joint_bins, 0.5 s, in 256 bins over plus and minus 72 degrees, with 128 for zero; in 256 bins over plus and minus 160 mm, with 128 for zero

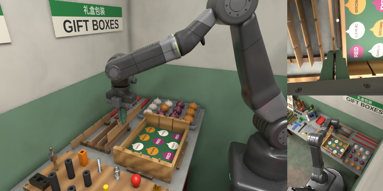R joints -19 39 73 0 68 111, 599 116 129, 1 0 -100, -100 4 0, 2. Torso joints 387. Base. Camera 291 637 499, 35 -85 -40, -92 -38 0

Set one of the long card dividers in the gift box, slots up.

120 103 167 128 114 136 8 128 128 128 128
